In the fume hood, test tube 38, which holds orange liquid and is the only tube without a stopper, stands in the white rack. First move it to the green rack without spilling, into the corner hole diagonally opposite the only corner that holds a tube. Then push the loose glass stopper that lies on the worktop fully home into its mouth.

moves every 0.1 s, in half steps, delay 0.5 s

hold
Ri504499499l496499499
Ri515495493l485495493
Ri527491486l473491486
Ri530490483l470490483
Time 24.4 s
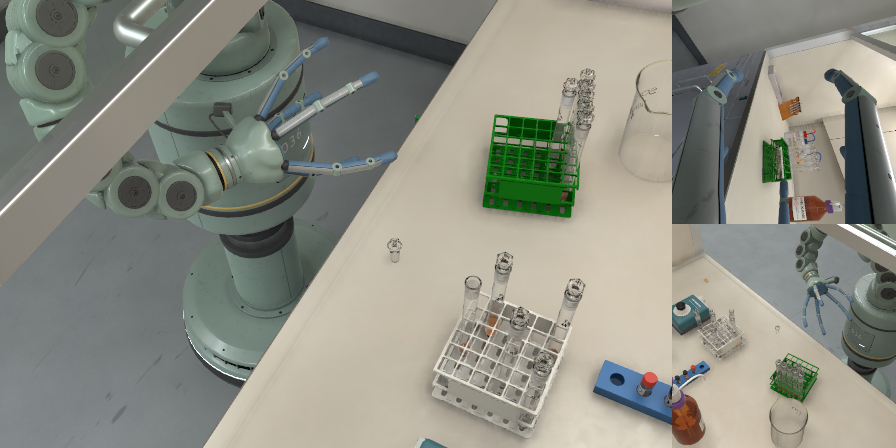C552 R492697461582507557554459427183t500400692i595469692m559581692r441581692l405469692e403648432

Ri526491482l474491482
Ri517494486l483494486
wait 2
R499500497499500502500
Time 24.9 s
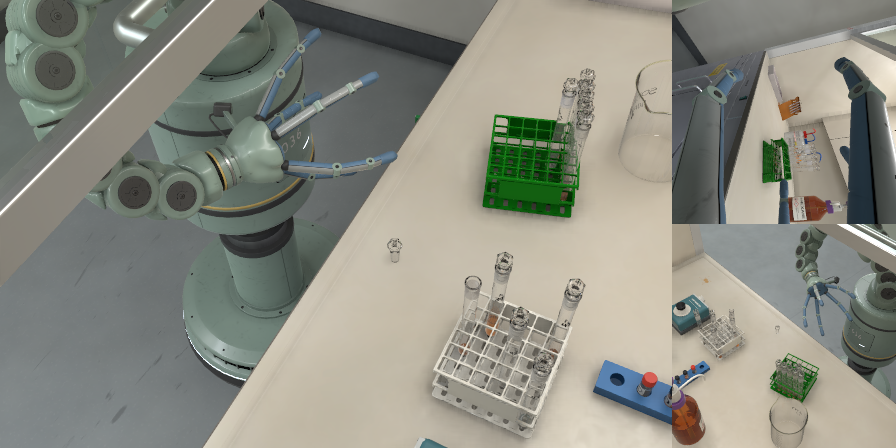C552 R492697461582507557554459427183t500400691i621461679m559581692r441581692l379461679e403648432

R497498489496502507500t500506500m497495500r503495500
R496496475491502516500t500512500m493491500r507491500
R495494465486504523500t500511500m493491500r507491500
R496492456483504526500t500509500m494491500r506491500
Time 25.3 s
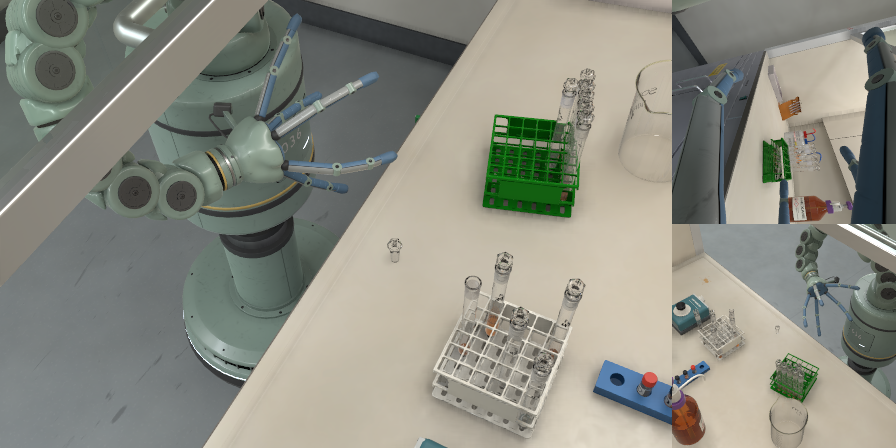C552 R492697461582507557554459427183t500400692i638455665m559581692r441581692l362455665e403648432

R496490454482506528500t500506500m494491500r506491500
R501486452480506529500t500505500m494491500r506491500
R505482453479506531500t500506500m494491500r506491500
R510482451477508530500t500507500m494491500r506491500
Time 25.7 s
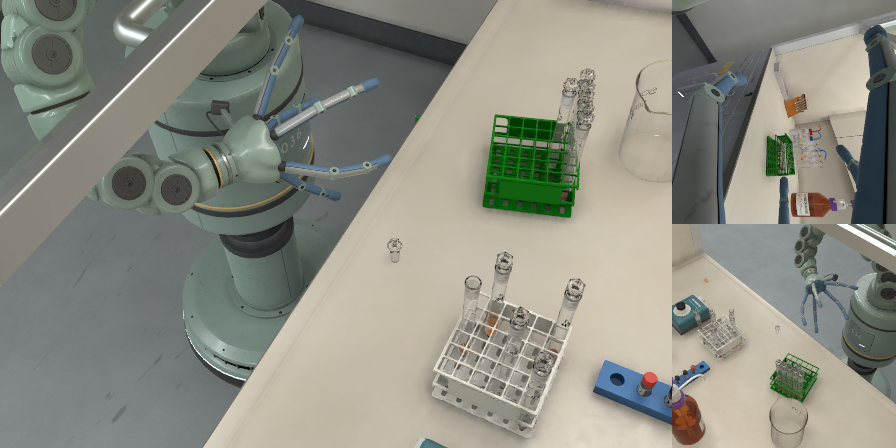C552 R491697457581519555557460429166t500411692i638455665m552572692r448572692l362455665e405639433

R511484453475508530500t500508500m494491500r506491500
R513482456473506529500t500508500m493491500r507491500
R511484455470506528500t500508500m493491500r507491500
R506486451468506525500t500508500m493491500r507491500
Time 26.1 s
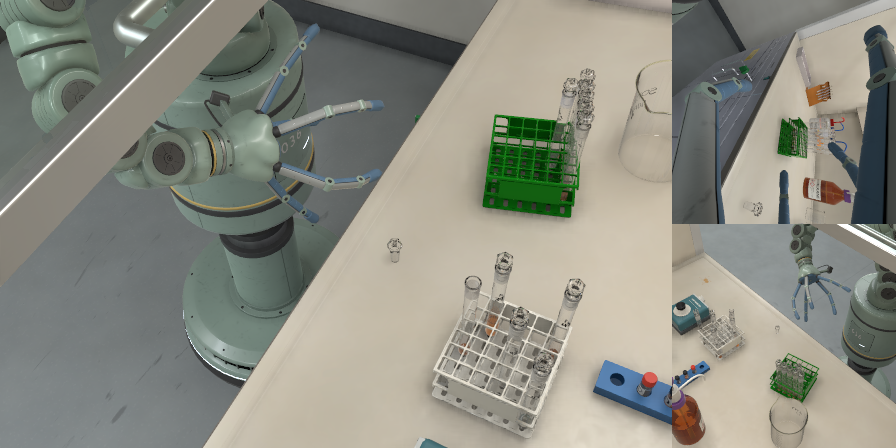C552 R491696446576544547563463432143t500419692i638455665m545561692r455561692l362455665e411621437

R500486449466506525500t500509500m493491500r507491500
R499486445465506524500t500509500m493491500r507491500
R496488444463506521500t500509500m493490500r507490500
R493488439462506519500t500509500m493490500r507490500
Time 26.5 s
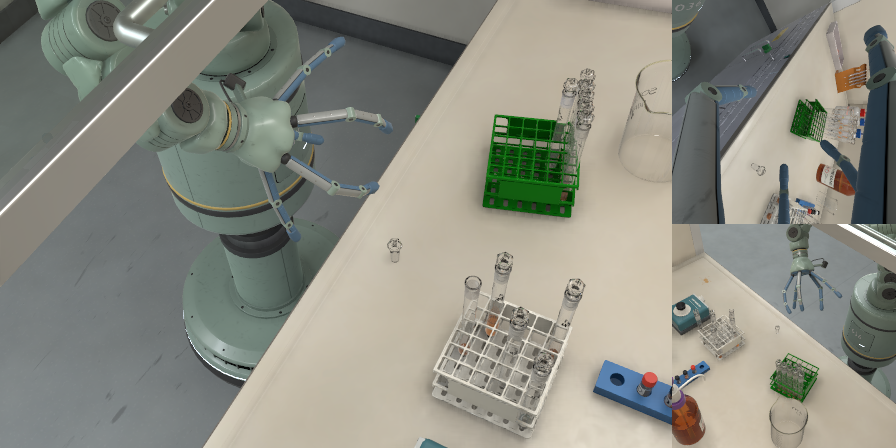C552 R493694435566568532568464437118t500429692i638455665m536550692r464550692l362455665e423605444

R493486439462504519500t500509500m493490500r507490500
R496488435462504519500t500512500m493490500r507490500
R498488436462502519500t500512500m493490500r507490500
R498488436460502518500t500512500m497495500r503495500
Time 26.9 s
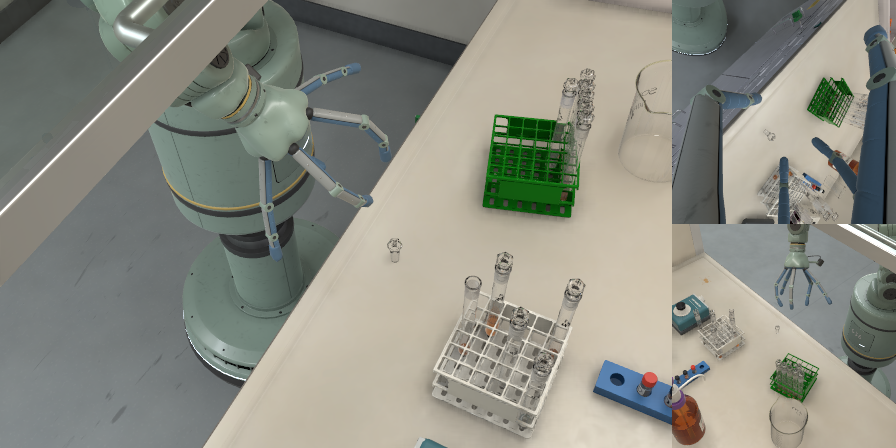C552 R492692422553584510573461443091t500441692i638455665m528539692r472539692l362455665e433594452

R500490437458500518500t500513500m497495500r503495500
R501496439459498516500t500513500m498497500r502497500
R503500442460496514500t500508500m499499500r501499500
R505502441460494514500t500511497i498500502m493490497r507490497l502500502
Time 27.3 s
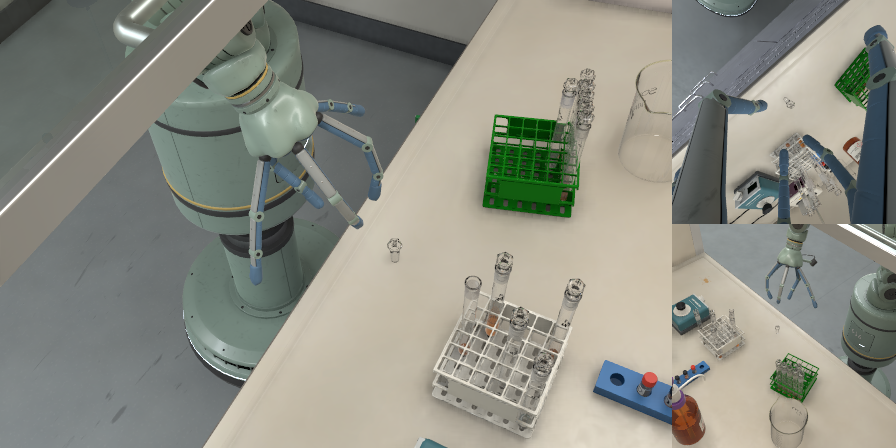C552 R490689406541590485577457453061t500455692i638455665m519526692r481526692l362455665e442589459

R504504442458494513500t500503500i500500501m499499500r501499500l500500501
R503506446458492511500t500507498i499500501m496495498r504495498l501500501
R503504448459490509500t500499501i501500500m503504501r497504501l499500500
R500504449459488509500
